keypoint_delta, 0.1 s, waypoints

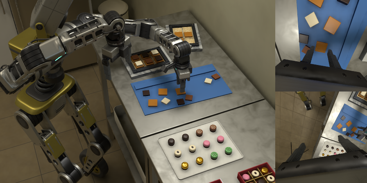R -116 1014 1197, 0 100 0, 59 0 81, 110. L 140 1283 1376, 0 100 0, -20 0 98, 44. Base. Camera 1329, -3 69 72, 100 4 0

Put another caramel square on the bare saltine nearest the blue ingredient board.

R500500501 L500502500 B500500500
